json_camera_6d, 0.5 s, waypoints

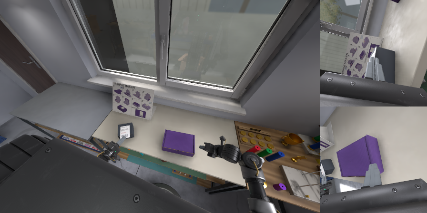R 287 284 742, -37 20 91, 85 46 25, 0. L -282 247 833, 54 -59 60, 2 72 69, 0. Base. Camera 863, 0 -67 -74
{"right": {"position": [0.287, 0.284, 0.742], "rotation": [0.372, -0.863, 0.341, 0.849, 0.465, 0.250], "gripper": 0.000}, "left": {"position": [-0.282, 0.247, 0.833], "rotation": [0.839, 0.366, -0.403, 0.017, 0.723, 0.691], "gripper": 0.000}, "base": [0.000, 0.000, 0.000]}

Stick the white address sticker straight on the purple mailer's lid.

{"right": {"position": [0.249, 0.247, 0.746], "rotation": [0.118, -0.955, 0.273, 0.988, 0.086, -0.125], "gripper": 0.000}, "left": {"position": [-0.290, 0.216, 0.764], "rotation": [0.834, 0.364, -0.415, 0.026, 0.726, 0.687], "gripper": 0.000}, "base": [0.000, 0.000, -0.001]}
